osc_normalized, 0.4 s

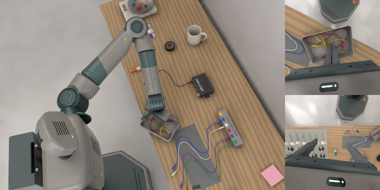R 497 -294 295, 0 0 -100, 0 100 0, 128. L 427 198 21, 0 0 -100, -68 74 0, 1. Camera 410 -358 1512, -3 44 -90, 98 -18 -12

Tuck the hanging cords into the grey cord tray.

[0.000, 0.000, 0.000, 0.000, 0.000, 0.000, -1.00, 0.000, -0.004, 0.002, 0.000, 0.000, 0.000, 0.79]
